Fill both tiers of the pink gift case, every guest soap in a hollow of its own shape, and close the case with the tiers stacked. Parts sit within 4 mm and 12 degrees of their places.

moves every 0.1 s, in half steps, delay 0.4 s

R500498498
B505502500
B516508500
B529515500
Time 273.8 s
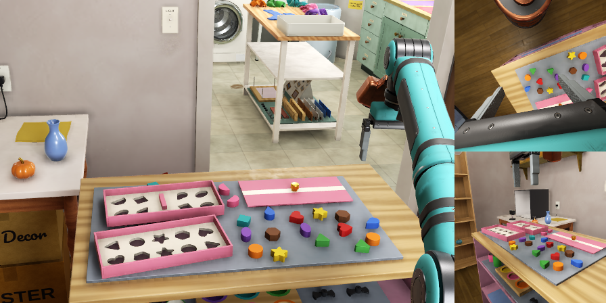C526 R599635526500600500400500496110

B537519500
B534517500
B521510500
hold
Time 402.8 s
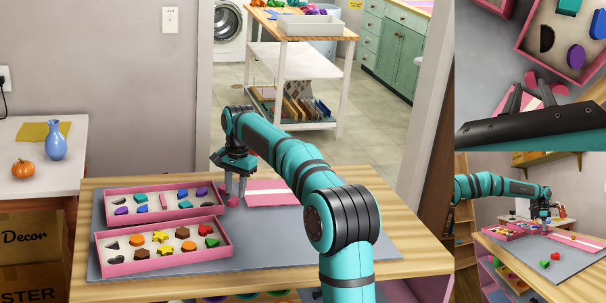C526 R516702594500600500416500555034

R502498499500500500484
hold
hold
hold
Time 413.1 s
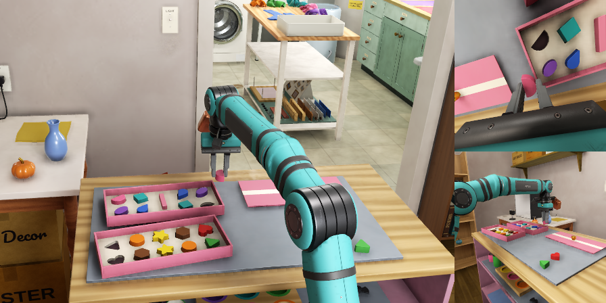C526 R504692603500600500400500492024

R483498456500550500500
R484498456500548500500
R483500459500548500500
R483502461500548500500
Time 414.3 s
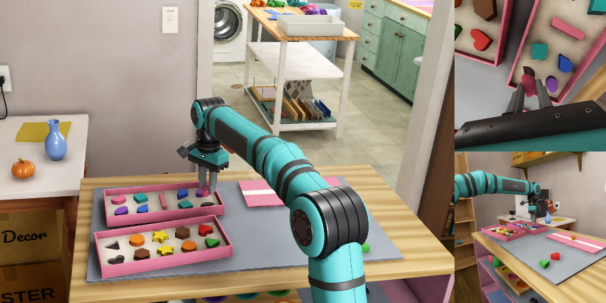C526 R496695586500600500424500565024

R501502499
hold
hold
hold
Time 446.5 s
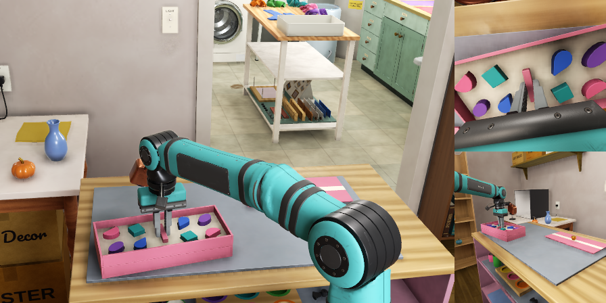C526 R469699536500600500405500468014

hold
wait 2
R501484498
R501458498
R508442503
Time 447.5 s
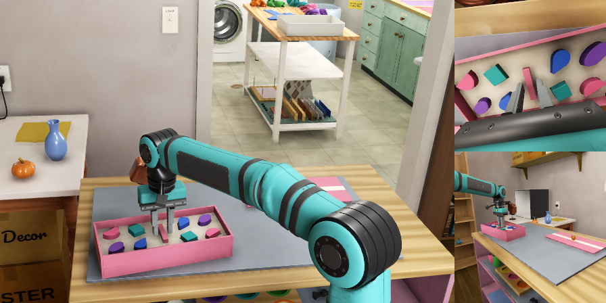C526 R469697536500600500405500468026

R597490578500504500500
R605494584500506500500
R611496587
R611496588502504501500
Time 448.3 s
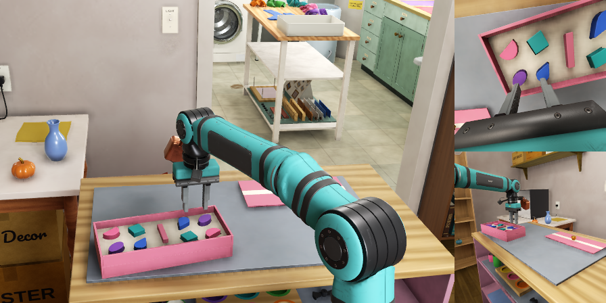C526 R489689553500600500404500472041

R612498591501504498500
R613498590501504498500
R613496591502504499500
R612498590502506499500
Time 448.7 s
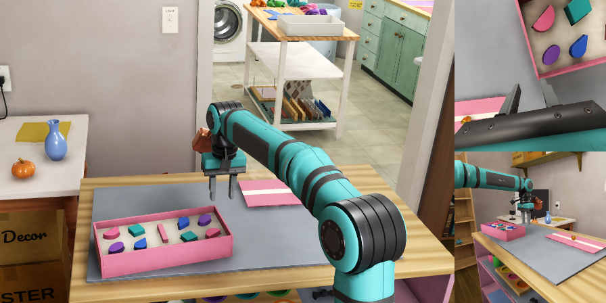C526 R508689569499600500403499474041

R612496589
R613496589500506500500
R613496589500504500500
R609500588500504500500
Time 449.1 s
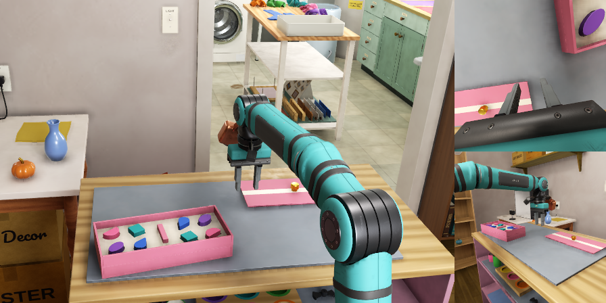C526 R526689583500600500403500476041

R606504586500504498500
R596510577500504498500
R584518566500504498500
R565530552502504500500
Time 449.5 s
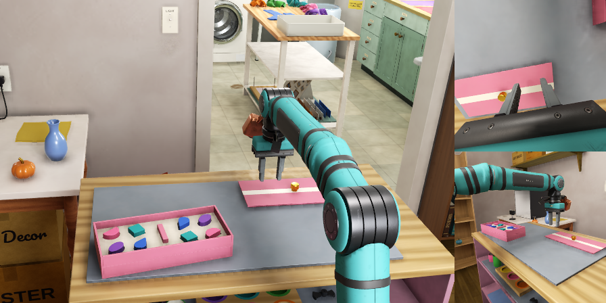C526 R543689598499600500402499479041

R546544535502504500500
R529544522
R514532511
hold
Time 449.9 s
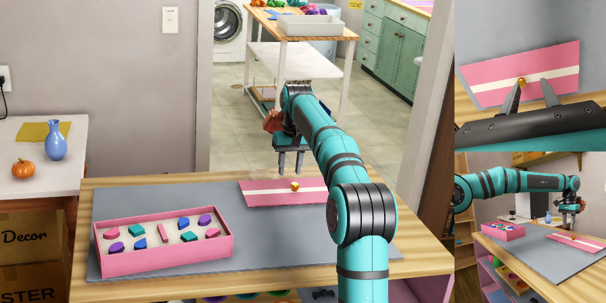C526 R556691609500600500402500481041

hold
hold
hold
hold
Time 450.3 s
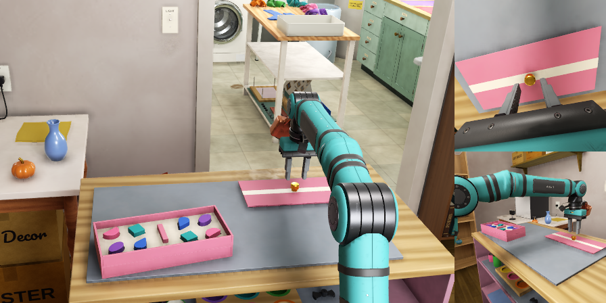C526 R562698614500600500401500483041

hold
hold
R498498498
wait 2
R500518498
R500536498500502500500
R500546498
R500542498
R500528498
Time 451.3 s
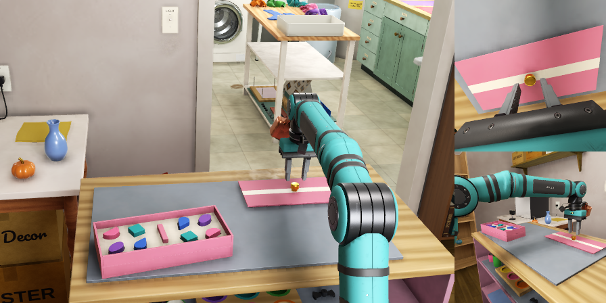C526 R562698614500600500401500483041

hold
hold
R500498498500500500473
hold
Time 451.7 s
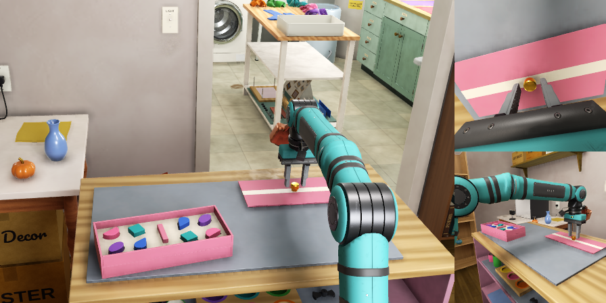C526 R562704614500600500401500484041

hold
hold
hold
R500490498
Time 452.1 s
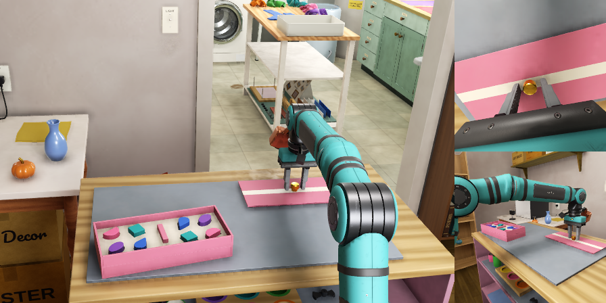C526 R562706614500600500401500484035

R500480498
R500470498
R499458496
R490426488500498500500
R476398476
R452392458500496500500
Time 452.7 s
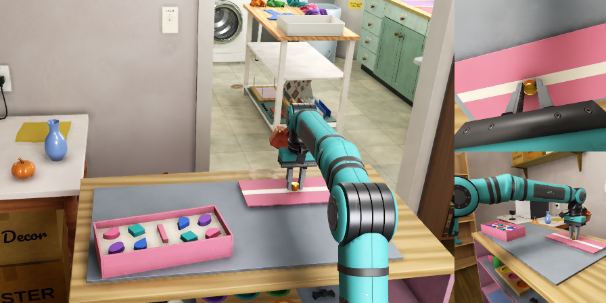C526 R562706614500600500401500484025

R431408439500496500500
R412438426500496500500
R402460415500496500500
R393478409500494500500
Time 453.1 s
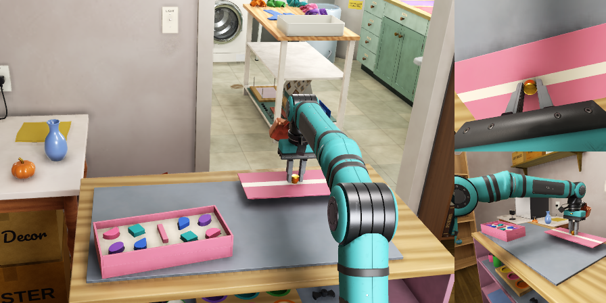C526 R561697613500600500401500483025

R392488406
R390494407500494500500
R391496405
R391496407500496502500
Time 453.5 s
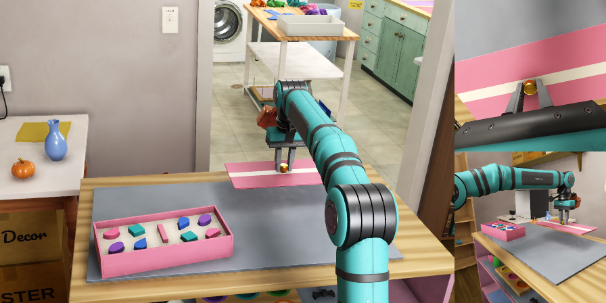C526 R549685603500600500402500481025

R392496406500496502500
R392496406500494502500
R393496405
R393496406500494500500
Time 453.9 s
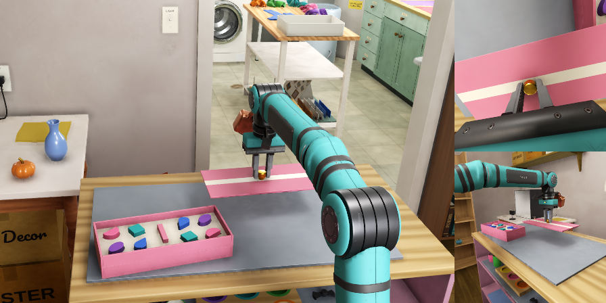C526 R532684589501600500402501478025

R392496407
R392496406499496502500
R393496405499496502500
R393496407499494502500
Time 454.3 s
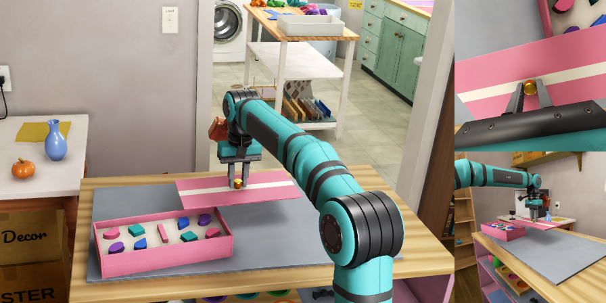C526 R514684574500600500403500476025

R393496406
R397496408500496500500
R403498413500496500500
R414498424499496502500
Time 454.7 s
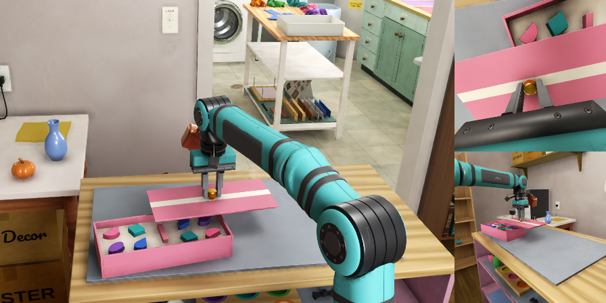C526 R497684560500600500404500474025

R427502436499494502500
R447506454
R464508468
R481512481
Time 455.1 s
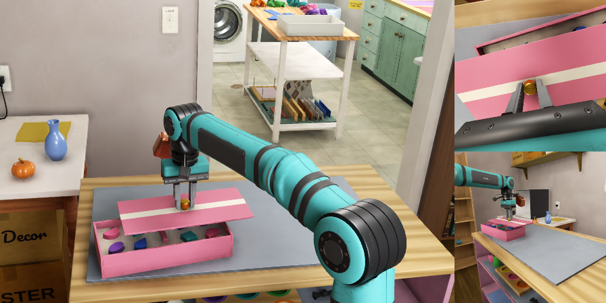C526 R480684545501600501404501471025

R493516489
R499512496
hold
hold
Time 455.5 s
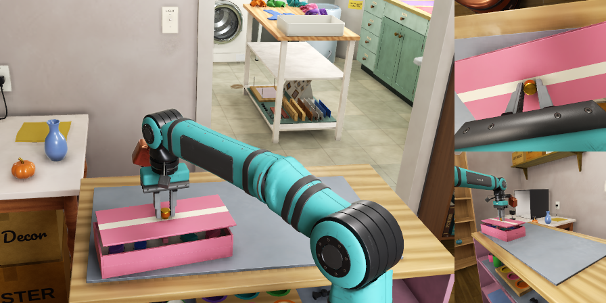C526 R470686537500600500405500469025

hold
hold
hold
hold
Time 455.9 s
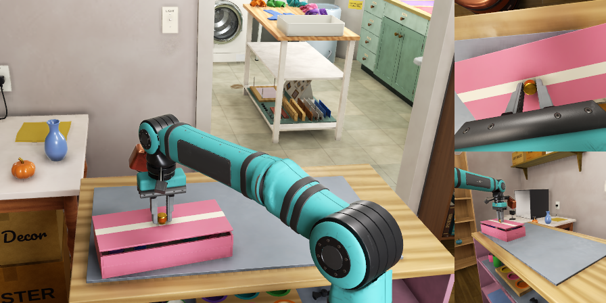C526 R469688536500600500405500469025

R505496497
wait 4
R503500499
R502506501
R502510501
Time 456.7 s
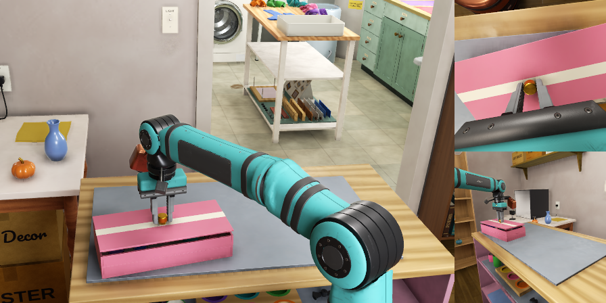C526 R469688536500600500405500469025

R502510501
R501508498
R501506498
R501504498
hold
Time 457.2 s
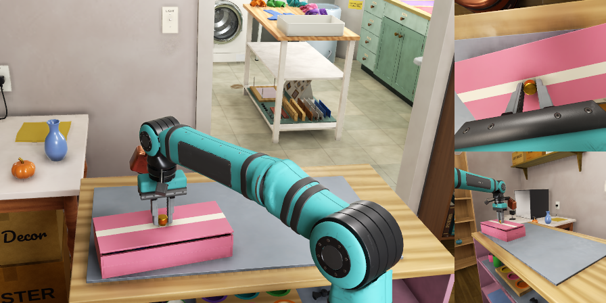C526 R469689536500600500405500469025

hold
R503496497
hold
hold
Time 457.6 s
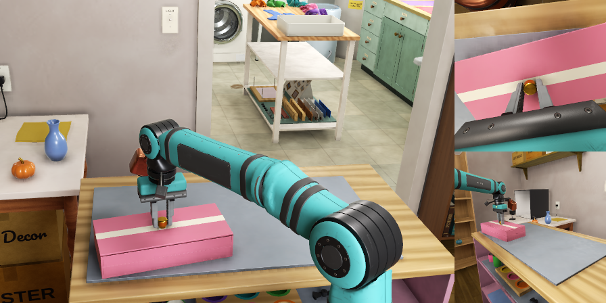C526 R469691536500600500405500469025

R503496499
R503498499500500500512
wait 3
R501494498500500500513
R501472498
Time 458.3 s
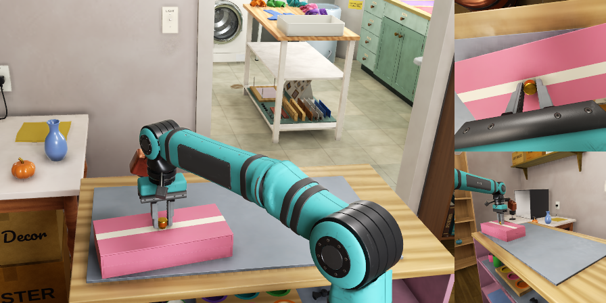C526 R469692536500600500405500469031

R501446498500500500520
R503410499
R503384497500500500511
R503368497
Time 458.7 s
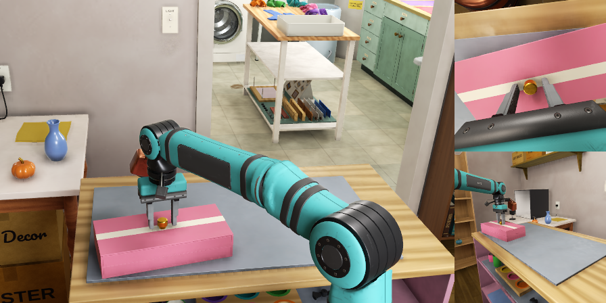C526 R469692536500600500405500469050

R503368497
R503388499
R503412499
R503444499
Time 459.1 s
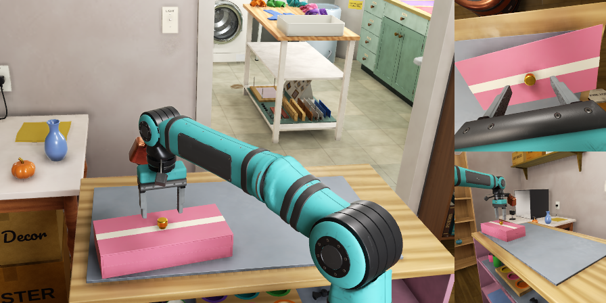C526 R469683536500600500405500469079

hold
hold
hold
hold
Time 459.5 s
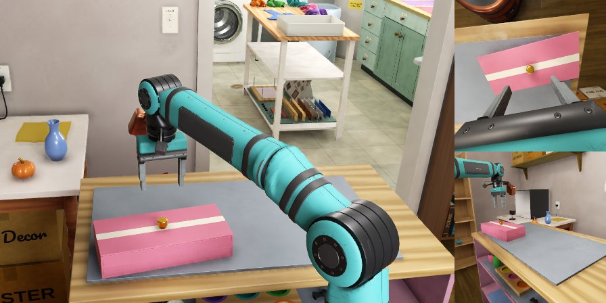C526 R469663536500600500405500469081

hold
hold
hold
hold
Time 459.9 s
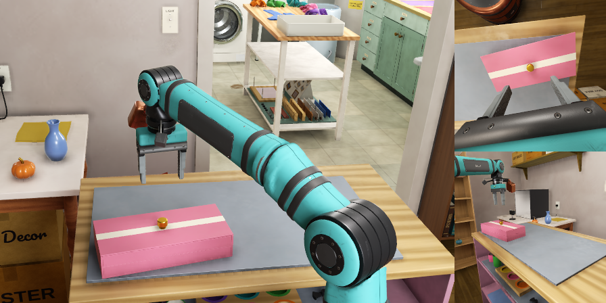C526 R469659536500600500405500469081

hold
hold
hold
hold
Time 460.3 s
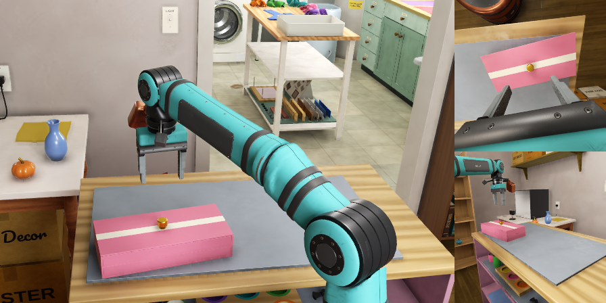C526 R469659536500600500405500469081

hold
hold
hold
hold
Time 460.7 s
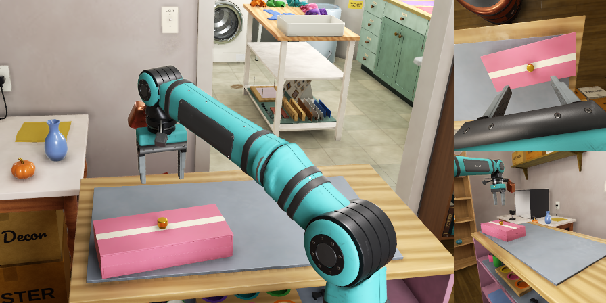C526 R469659536500600500405500469081

done
